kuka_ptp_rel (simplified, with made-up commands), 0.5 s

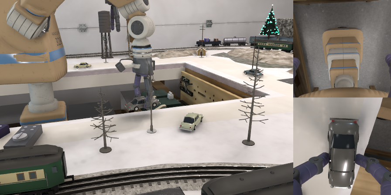R joints -39 134 22 112 -53 20 42, 354 -417 49, -1 0 -100, -17 99 0, 34, tips 0 -26 146, 0 25 146. L joints 156 -16 -128 77 -37 71 -73, 347 -4 268, 0 0 -100, 0 -100 0, 126, tips 0 75 146, 0 -74 147. Torso joints 451. Camera 150 -1171 315, 26 92 -30, 96 -28 -2

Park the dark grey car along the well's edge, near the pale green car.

R: PTP_REL {A1 -13.23, A2 11.43, A3 5.05, A4 -21.37, A5 3.25, A6 8.48, A7 5.17}
R: GRIP(19.5)
L: PTP_REL {A1 0.11, A2 -0.01, A3 0.15, A4 0.08, A5 -0.06, A6 -0.02, A7 0.11}
